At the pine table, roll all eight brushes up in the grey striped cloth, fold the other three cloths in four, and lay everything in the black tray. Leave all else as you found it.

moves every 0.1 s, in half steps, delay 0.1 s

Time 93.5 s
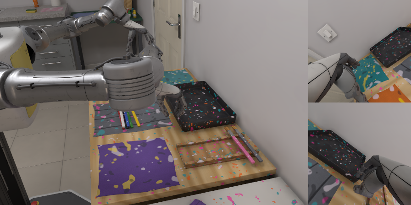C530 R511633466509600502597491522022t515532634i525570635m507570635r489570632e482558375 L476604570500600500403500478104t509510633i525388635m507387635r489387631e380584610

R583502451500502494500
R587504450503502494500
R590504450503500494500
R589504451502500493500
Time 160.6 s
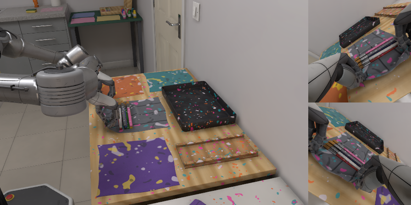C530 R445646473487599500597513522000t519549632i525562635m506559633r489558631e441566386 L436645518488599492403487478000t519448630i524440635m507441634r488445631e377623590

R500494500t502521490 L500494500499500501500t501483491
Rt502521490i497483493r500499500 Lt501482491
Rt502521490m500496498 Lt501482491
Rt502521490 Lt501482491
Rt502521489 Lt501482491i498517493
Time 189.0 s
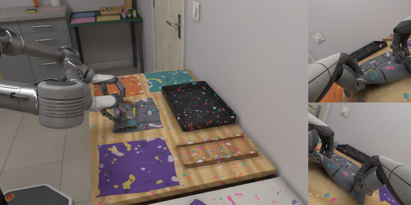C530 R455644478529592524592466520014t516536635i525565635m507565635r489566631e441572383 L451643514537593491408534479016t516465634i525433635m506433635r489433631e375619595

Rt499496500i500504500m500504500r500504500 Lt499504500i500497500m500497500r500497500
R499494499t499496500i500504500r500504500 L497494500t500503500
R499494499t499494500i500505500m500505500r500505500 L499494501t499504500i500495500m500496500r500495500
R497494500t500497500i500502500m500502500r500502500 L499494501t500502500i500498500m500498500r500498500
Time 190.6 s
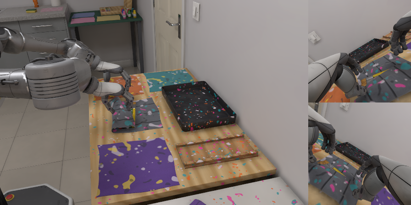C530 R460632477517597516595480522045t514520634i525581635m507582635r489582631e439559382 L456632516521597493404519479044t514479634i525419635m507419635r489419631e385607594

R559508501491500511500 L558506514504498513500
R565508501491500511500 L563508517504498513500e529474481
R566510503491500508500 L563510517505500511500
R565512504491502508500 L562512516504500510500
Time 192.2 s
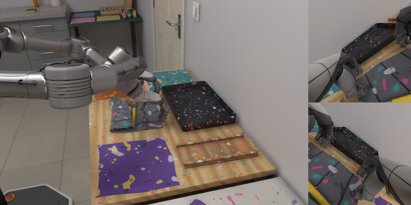C530 R491646479502600502597497522045t514520634i525581635m507582635r489582631e443566392 L485647525502600499402502479044t514479634i525419635m507419635r489418631e396603584

R497502500t500502500r500499500 L496502498t500499500i500501500m500501500r500501500
R497508500t500506499i500498500m500499500r500497500 L493506498t500498500i500502500m500502500
R496512501t500502500i500499500r500498500 L489510500r500502500
R496514501t500499500i500501500r500497500 L487512498499500501500t500498500
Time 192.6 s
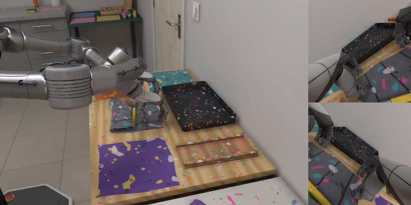C530 R491647479502600502597497522043t514522634i525581635m507581635r489581631e443566392 L485647524502600499402502479042t514478634i525420635m507420635r489419631e396604584

R497512503t500503500i500499500m500499500 L489512500t500496499i500501500r500502500
R497508503t500500501i500499500 L492508500t500499500i500501500m500501500
R496504501499500501500t499500500i500500501m500500501 L494504500i500501500
Rt500504499i500497500m500498500 Lm500501500
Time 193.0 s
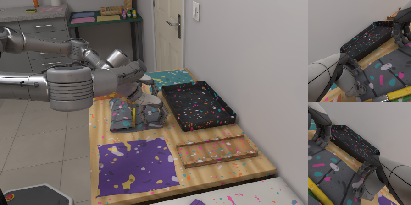C530 R490650479502600502597497522039t514524634i525579635m507580635r489578631e444568393 L483650524502600499402501479038t514475634i525422635m507421635r489421631e394606584

Rt500500499i500499500m500499500
Rt500502500i500498500
Rt500498501m500499500
R500500500 L497500500
R500504500 L499504499
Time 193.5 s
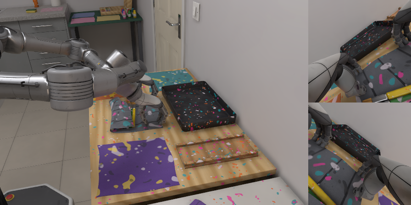C530 R490651479501600502597498522037t514525634i525578636m507579635r489578631e444568394 L483650524502600499402501479038t514476634i525422635m507422635r489421631e394606584

R497508500 L499506499
R497508500 L497506500
R497508500 L497508500
hold
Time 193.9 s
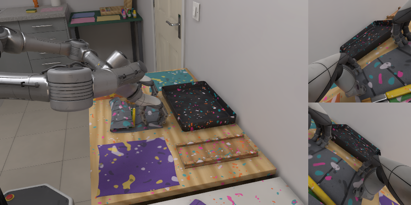C530 R490651480501600502597498522037t514524634i525578636m507578635r489578631e444568394 L482651524502600499402501479037t514476634i525422635m507422635r489421631e394606584

Rt500499500 Lt500501500
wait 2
R497506500t500499500
Lt500501500
L499506501
hold
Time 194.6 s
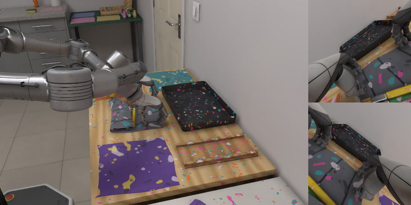C530 R490651480501600502597499522037t514524634i525577636m507578635r489578631e444569394 L483651524501600498402501479038t514476634i525422635m507422635r489421631e394606584

Rt500498500
Rt500498501i500500499
hold
Rt500499501i500499500m500499500r500498500 Lt500499500i500502500m500501500r500501500
Rt500502500r500497500 L497506500t500497500r500504500
R496506498t501509498i500495499m500497499r500495500 Lt501490498i500505499m500503499r500506500
Rt502519496i499490498m500494499r500495500 L496506498t502481496i499510498m500505499
R496506498t502527492i499485496m500492498 L496506498t503472492i499514496m500508498r500504500
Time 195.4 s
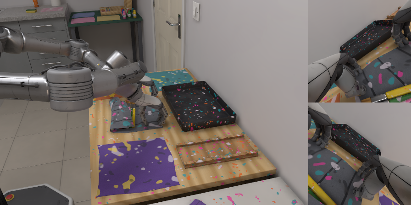C530 R490651479501600502597499522034t515526634i525576635m507577635r489575631e444569394 L482651524501600498402501479035t514475634i525425635m506424635r489425631e394606584

Rt502524492i499487497m500492498r500497500 L494504500t502477493i499513497m500507499r500503500
R493502498t500514495i499491498m500493499r500496500 L494504500t500486496i499509498m500506499r500504500
R493502498t498503500r500495500 L494504500t499496499m500504500r500505500
R494504500t498499502i500497500r500495500 L494504500t498498500i500504499r500505500
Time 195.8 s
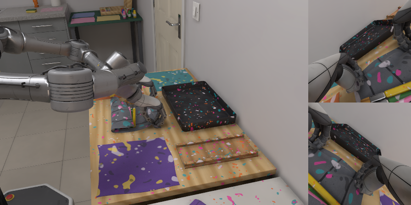C530 R490652479501600502597498522000t519551627i524562632m507567632r489570631e444569394 L482652524502600499402502479000t519451628i524437633m506432633r489430631e394607584

R496504498t498498502i500498500m500499501r500496500 L494504500t498500501i500504500m500502501r500505500
R496506498t498497502i500499501r500496500 L496506498t498502502
R496506498500500500500t498497502 L496506498t498501501m500501501r500503500
R493506498t498499501m500499501r500497500 L494506500t499500501m500502501r500503500
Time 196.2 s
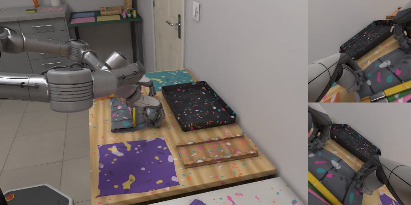C530 R489652479502600502597498522000t519548630i524561633m507565633r489565631e444569394 L482652524502600498402502479000t518453630i524439633m506435633r489436631e394607584

R493508498t499500500i500499500m500498501 L494506500t499500500
Rt499502500i500498500r500498500 L494506500t499497500i500503500
R496508498t499505498i500496499m500497500 L494508500t499495498i500504499m500502500r500502500
R493508498t500508497i500495499m500497500r500499500 L494506500t500492497i500506499m500502500
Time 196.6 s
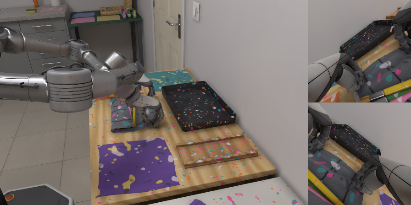C530 R489652479502600502597497522000t518547631i524560633m507563633r489562631e444569393 L481652524502600499402502479000t518453631i524440633m506438633r489439631e393607584

Rt500511495i499493497m500496499r500499500 L493508498t500490496i499507498m500503500r500502500
R494506497t500513494i499491497m500496499r500499500 Lt500487495i499509497m500504499
R494506497t501515493i499490496m499496499r500498500 L494506500t501486494i498510496m500504499r500502500
R494506497t501515493 L494506500t501485493m500505498
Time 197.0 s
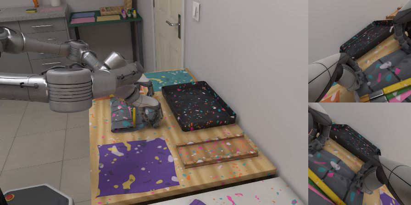C530 R488652479502600502597497522000t519549630i524559633m507560633r489560631e444569393 L481652524503600498402502479000t519451630i524441634m507440633r489441631e393608585

Rt501515493i498489496m500497499 L493508498t501484492i498512495r500502500
R494506500t501515493i498488496m500497499r500499500 Lt501484493
Rt501515493 Lt501484493i499513495m499503499
Rt501515493i498487495r500499500 L497506500t501484493
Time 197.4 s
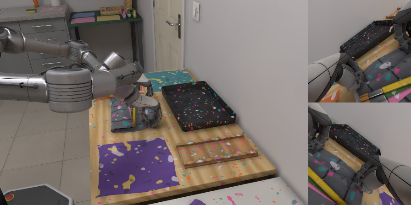C530 R488652479502600502598497522000t519551630i524560634m506557632r489559631e443569393 L480652524503600498402502479000t519449630i524441634m507443633r489443631e393608585

Rt501516493m500498500r500499500 Lt501484492i498514495m499504499r500501500
Rt501516493i497487495r500499500 L497508500500500500500t501484492m500504499
Rt501516492m500497499r500499500 Lt501484492r500501500
R496506498t501517492i498486495r500498500 Lt501483492i496515494m500503499r500501500
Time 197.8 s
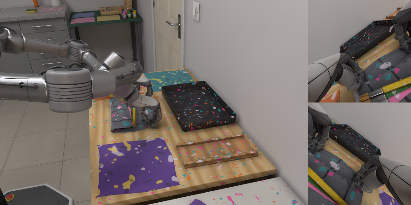C530 R488652479502600502598497522000t519551630i524559634m506556633r489557631e443569393 L480652524503600498402502478000t519448630i526441634m506444633r489444631e393608585

Rt501517492i498485494m500497499 L499508499t501483492r500501500
Rt501517492 Lt501483492m500503499r500501500
Rt501517492 Lt501482492m500503499r500501500
Rt501518491i498484494m500497499r500499500 Lt501482491i498516494
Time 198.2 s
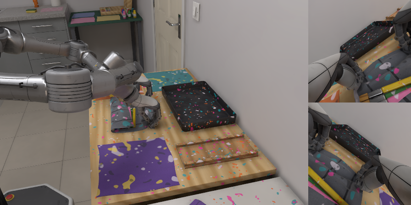C530 R487652479502600502597497522000t519551631i524560635m506555633r489556631e443569393 L480652523503600498402503479000t519449631i524441635m506447632r489445631e393608585

Rt501518491 Lt501482491r500501500
R499504499t501518491 L499504501t501481490r500501500
R497500500t501518491r500499500 L497502500t501481491i497516493m500502499
R497494500t501518491i497484493 L497494500t501481491r500501500
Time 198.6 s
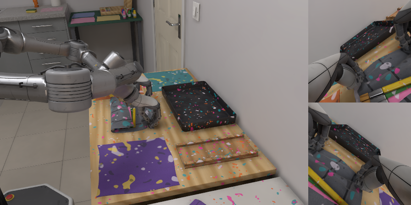C530 R488652479502600502598497522000t519551631i525559635m506554633r489555631e443568393 L480651524503600498402502478000t519448631i525441635m506448632r489446631e393608585

R497486500t501519491m500497498 L497486500t501481491
R497476500t501518491m500497499 L499478499t501482491i496517493r500501500
R496472498t501518491 L497474500t501482491
R496476498t501518491 L497474500t501482491
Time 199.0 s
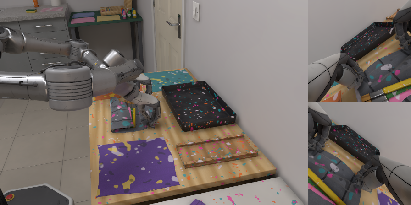C530 R487649479502600502597498522000t519552631i524560635m506553632r489554631e443567392 L480649523502600498402502478000t519447631i526441636m506448632r489447631e393607585

R497480500t501519491i498483493 L497478500t501482490m500502499
R499484501t501519491r500499500 L500484500t501482490
Rt501519491 L499492501t501482490
Rt501518491m500497499 Lt501482491r500498500
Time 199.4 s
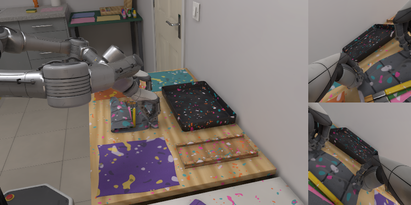C530 R487645479502600502597498522000t519553631i527559635m506553633r489554632e443564392 L480645524502600498402502478000t519447631i526441636m506448632r489447631e394605586

Rt501518491i495483493 Lt501482491
R497498500t501518491 Lt501482491r500498500
Rt500509495i497490496m500503500r500505501 Lt502493495i497510495m500496501r500494501
Rt497488502i499505499m500511502r500511501 Lt498513501i500494499m501485503r500489500
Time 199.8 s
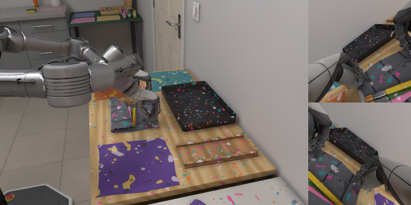C530 R487645479502600502597498522000t519552631i526559636m507552633r489553631e443564392 L480645524502600498402502478000t519447631i526441636m506448632r489445631e394604586

Rt495472503i500514500m501524503r500520500 Lt495526503i501484501m500479504r500478500
Ri500517501m500521503r500524501 Lt495527503i502482501m500483502
Rt497480501i499515500m500514500r500515499 Lt496521502i500485501m500486501
Rt499492500m499506500r500507499 Lr500495500
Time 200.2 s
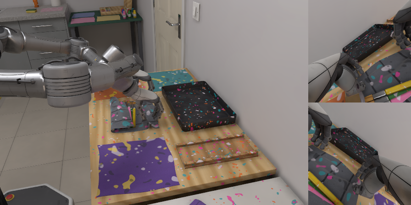C530 R487645479502600502597498522031t515528634i526574636m507574636r489576633e443564392 L480645524502600498402502478029t515472633i527425636m506428635r489424631e394604586

hold
Ri500501500m500502500 Lt500501500i499500500
hold
Lt500499500i499501499
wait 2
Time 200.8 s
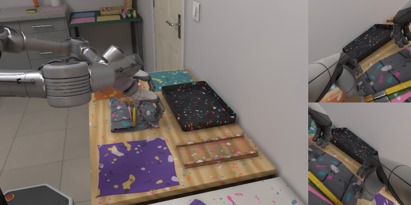C530 R487645479502600502597498522040t514522634i525579635m507579635r489579631e443564392 L480645524502600498402502478040t514478634i525422635m506421636r489421631e394604586

hold
R499502499 L499500501m500501499r500501500
R497506500i500501500m500501500r500501500 L499504501t500496500i500502500m500502499r500502500
R496510498 L500510503t500500501i500501500m500501500r500501500
R494514497t500499500 L498514504i500500501r500502500
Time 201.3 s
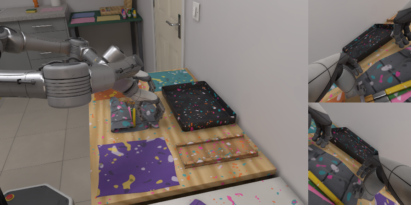C530 R487646479502600502597498522041t514522634i525579635m507580635r489580631e443565392 L480646524502600498402502478036t514475634i525423635m506423635r489422631e394605586

R494518497501500501500 L500516506t500495499i500503500m500502500r500501500
R494516500r500501500 L500516506501500501500t500498500i500501500m500501500
R494512500 L500512503t500497500i500502500r500501500
R496508498499500501500 L499508501t500495499i500503499m500501499
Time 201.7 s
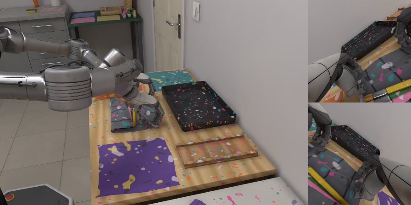C530 R486649479501600502598499522042t514522634i525580635m507580635r489580631e443567392 L480649525502600499402501478033t515474634i525424635m506424635r489423631e393606586

Lt500499500i500501500m500501500
Lt500501500
hold
hold
R497500500 L497500500
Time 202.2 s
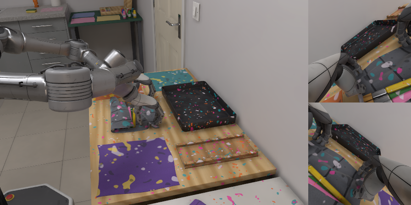C530 R486650478500600502598500522042t514522634i525580635m507580635r489581631e443567392 L480650525502600499402501479032t515473634i525425635m506425635r489424631e393607586

R497502500 L497502500
R497506500 L497502500
R499506501 L499502499
R499506501 L500502500
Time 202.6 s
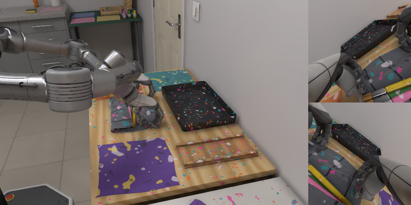C530 R486651479500600502598499522042t514522634i525580635m507580635r489581631e443568392 L480651525502600499402501479032t515473634i525425635m506425635r489424631e393607586

R499506499m500501500 L500502500
L499502501
L497504500
hold
R497506500m500501501
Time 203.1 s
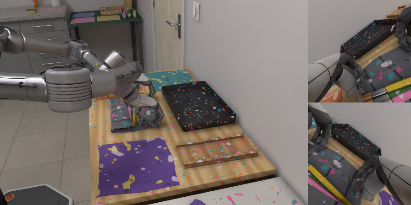C530 R486651479500600502598500522042t514521634i525580635m507580635r489581631e443568392 L480651525502600499402501479032t515473634i525425635m506425635r489424631e393608585

L500504500
hold
Lt500501500
hold
Lt500501501
Rm500502501
Rt500500501
Ri500501500m500501500r500497500 Lt500499500i500501500r500502500
Rt500507499i500497500m500498500r500494500 Lt500494499i500504500m500502500r500506500
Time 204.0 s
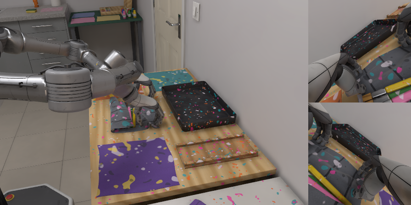C530 R486651479500600502597499522042t514522634i525580635m507580635r489581631e443568392 L480651525501600499402501479032t515473634i525425635m506425635r489424631e393608585

Rt501513497i499493499m500495499r500494500 Lt501489498i499506499m500503500r500506500
R499506499t501516497i499491499r500496500 Lt501489498r500505500
Rt501518496i499490498m500494499r500497500 Lt501488497i500505498m500504499r500503500
Rt500512498m500495500r500497500 Lt500494498i500503499r500503500
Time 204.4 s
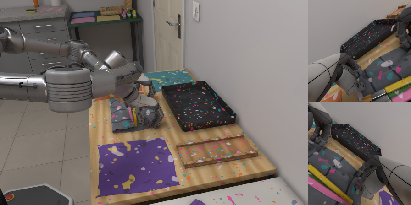C530 R486652479500600502597499522024t516534632i524573634m507575634r489575631e443568392 L480651525502600499402501479019t516465633i524431635m506428635r489431631e393608585

Rt500509498i500493499m500495500r500496500 L496504498t500494498i500504499
R496504498t499502500i500497500m500496500r500495500 Lt499497499m500501500
Rt498498501i501499501m500498501r500495500 L497504500t499498500i500502500r500501500
R497504500t498494502i501502501r500496500 L497504500499498501500t499500501m500501501
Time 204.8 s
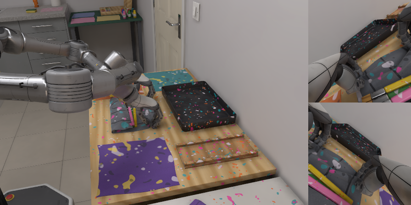C530 R486652479501600502598499522007t518544630i524565633m506569633r489569631e443568392 L480652525502600499402502479009t517458631i524435633m506431634r489433631e393608585

R497506500t498494502r500497500 Lt499502501i500500501r500501500
Rt498495502i500502501m500500501r500497500 Lt499503501i500499501r500502500
Rt499495501i500503501 L497506500t499504501r500502500
Lt499504501i500498501r500502500
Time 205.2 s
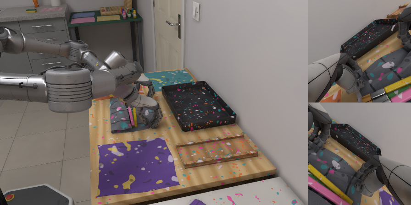C530 R486652479501600502598499522012t517539632i524566634m506568634r489565631e443568392 L480652525502600499403501478010t517460632i524435634m506432634r489435631e393608585

Rt499494501m500501501r500501500 Lt499503501r500501500
R496506498t499494502i501504501m500502501r500503500 Lt499504501i501497501r500498500
Rt499496502r500504500 Lt499504502i501498501m500501501r500497500
Rt499501500i500500501m500500501r500499500 Lt499501501i500499501m500499501r499500500
Rt500503499i500497500m500499500 Lt500495499i500503499m500501500r500502500
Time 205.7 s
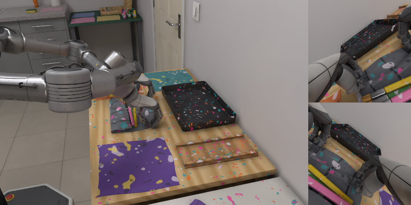C530 R486652479501600502598499522016t516537633i525568634m506569634r489567631e443568392 L480652525502600498403501478012t517462633i525435634m506432634r489434631e393608585

R497506500t500502500 Lt500491497i499506498m500502499r500504500
Rt500507499i499496499m500498500 Lt501490497i499506498m500503499
Rt500509498i499495499m500497500r500499500 L499504499t500491497i499504499
Rt501516494i499491497m500495499 L497504500t500488496i499506498m500503500
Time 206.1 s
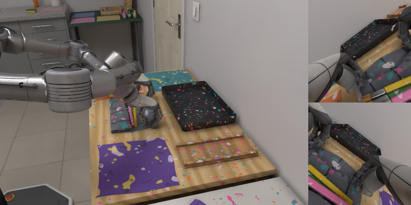C530 R486652479501600502598499522011t517540633i525566634m506568634r489565631e443568392 L480652525502600499403501478001t518455631i524440633m506435633r489437631e393608585

Rt501514494i499491497m500495499r500498500 Lt500487495i499508498m500503500
Rt501515494i499491497m500495499r500498500 Lt501483492i499510496m500504499r500501500
R497506500t500514494m500496499r500498500 L497506500t501483492i499511496m500504499r500502500
Rt500513494i499490497r500498500 Lt501484493
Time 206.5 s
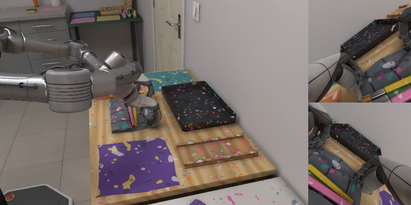C530 R486652479501600502598499522000t518548630i524562633m506562633r489563631e443568392 L480652525502600498403501478000t518454631i524440634m506438633r489438631e393608585

Rt500512495r500498500 Lt501486494i499510497m500501500
Rt501516493i499488496m500496499r500498500 Lt501483493i498512496m500502500r500502500
R497506500t501516493 Lt501483493
Rt501517493i498487496m500496499r500498500 Lt501481491i498513495
Rt501518492i498487495m500496498 Lt502480491i498514495m500503499r500501500
Rt501518492i498486495m499495498 Lt502480491
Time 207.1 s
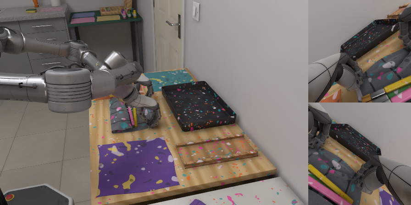C530 R486652479501600502598499522000t518548631i524561634m507560633r489559631e443568392 L480652525502600498403501478000t518453631i524440634m506441633r489441631e392608585

Rt501519491r500499500 Lt502479491r500501500
R497506500t501519491 Lt502479490i498515494m500503499r500501500
Rt501519491 L499506499t502478490
Rt501519491 Lt502478490m500504499r500501500
Rt501519491 Lt502478490
Rt501519491r500499500 Lt502478489i498516494r500501500
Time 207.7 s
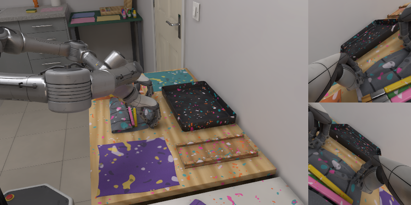C530 R486652479501600502598499522000t518548631i525561634m506559633r489558631e443568392 L480652525502600498403501478000t518453632i524440635m507441634r489443631e393608585

Rt501519491 Lt502478489r500501500
Rt501519491m500495498 Lt502478489m499505498
Rt501519491 Lt502477489r500501500
Rt501519491 Lt502477489
Rt501519491i497485494 Lt502477489i497516493
R500500500500500500500t501519491 L500500500500500500500t502477489
Rt502519491 Lt502477489
R499500499t502520491i498485494 Lt502477489
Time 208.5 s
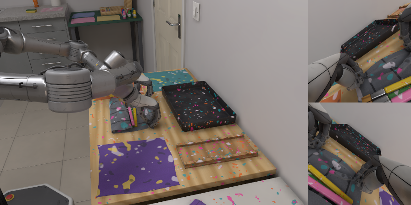C530 R486652479501600502598499522000t518548631i524561635m506559633r489557631e443568392 L481651525502600498403501478000t518453632i525440635m506442634r489444631e393608585

Rt502520491 Lt502477489
Rt502520491 Lt502477489
Rt502520491 L497500500t502477489
R497498500t502520491i498484494r500499500 L497498500t502477489
Rt502520491 Lt502477489
Rt502520490m500494498 Lt502477489
Rt502520490 Lt502477489
Rt502520490i497483493 Lt502477489
R497502500t501517493i497486495m500495498 L499502499t502481492i497514495m500503499
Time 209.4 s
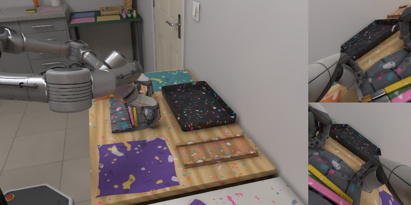C530 R486651479501600502598499522000t518549632i526561635m506559634r489556631e443568392 L480651525502600498403501478000t518452632i525440635m506442634r489444631e393608585

R497506500t500505498i498492497m501499499r500503500 L497506500t500493497i498507497m501501500r500497500
Rt498491502i499501500m501504501r500508500 Lt498507501i500498500m501495501r500492500
R497504500t498491503i499499500m501502501r500505500 L497504500t499507502i500499500m501497501r500495500
R497502500t498487503i499503500m500505501r500506500 L497502500t498511502i500496500m500494501r500494500
R499498499t499494502i500503501m500503501r500501500 L497498500t499508502i500496501m500497501r500498500
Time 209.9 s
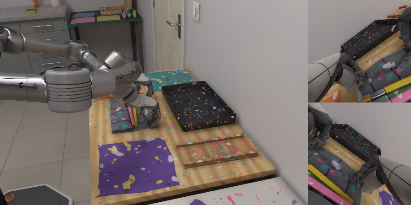C530 R486651479501600502598499522001t517543633i525561635m507561635r489562631e443568392 L480652525502600498403502478000t518456633i525440635m507439634r489438631e392608585

R499496499t498491501i500507501m500507501r500504500 L497496500t498511501i500492501m500493501r500495500
R497494500t499494500i500501500m500502500r499500500 L497494500i500498501m500498501r500499500
R494486500t499492500i500502500m500503500r500503500 L497486500t498509500i500497500m500496500r500496500
R494476500t500499500i500499500m500499500r500501500 L496476498t500501500i500501500m500500499r500499500
